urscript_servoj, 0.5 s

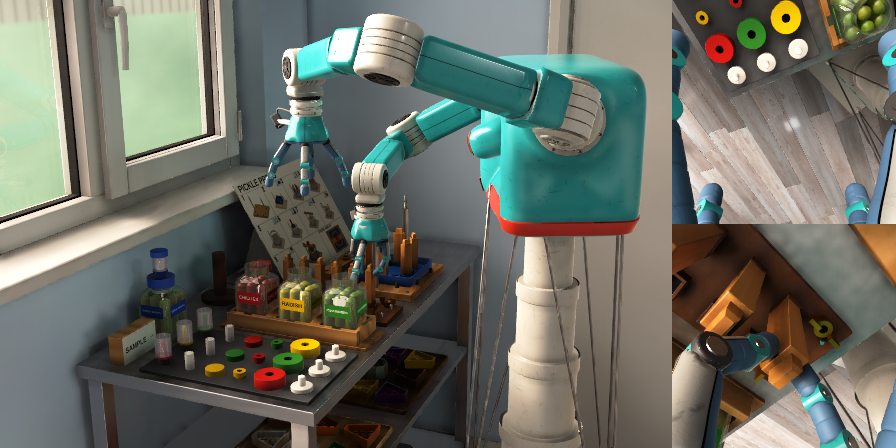R joints 50 43 -71 110 59 -84 -84, 366 -173 99, 0 -1 -100, -93 36 -1, 13, tips 0 -13 123, 96 0 109, 0 13 123, -96 0 109. L joints 106 41 -92 88 -68 79 -26, 479 104 369, 0 0 -100, 0 -100 0, 126, tips 0 73 123, 73 0 123, 0 -73 123, -73 0 123. Torso joints 492. Base. Camera 346 1711 732, 5 -96 -27, -100 -5 -1
servoj([0.8698, 0.7473, -1.2464, 1.9122, 1.0313, -1.4601, -1.4589]) # right
rq_move(228) # right
set_thumb([0.000, -0.013, 0.123]) # right
set_index([0.096, 0.000, 0.109]) # right
set_middle([0.000, 0.013, 0.123]) # right
set_ring([-0.096, 0.000, 0.109]) # right
servoj([1.8535, 0.7235, -1.6131, 1.5378, -1.1945, 1.3779, -0.4563]) # left
rq_move(0) # left
set_thumb([0.000, 0.073, 0.123]) # left
set_index([0.073, 0.000, 0.123]) # left
set_middle([0.000, -0.073, 0.123]) # left
set_ring([-0.073, 0.000, 0.123]) # left
set_torso([0.492])
set_base([0.000, 0.000, 0.0000])

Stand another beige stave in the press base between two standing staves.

servoj([0.8962, 0.7682, -1.2227, 1.9584, 1.0694, -1.4966, -1.4399]) # right
rq_move(255) # right
set_thumb([0.000, 0.000, 0.116]) # right
set_index([0.086, 0.000, 0.117]) # right
set_middle([0.000, -0.003, 0.114]) # right
set_ring([-0.086, 0.000, 0.117]) # right
set_base([0.000, 0.000, -0.0006])
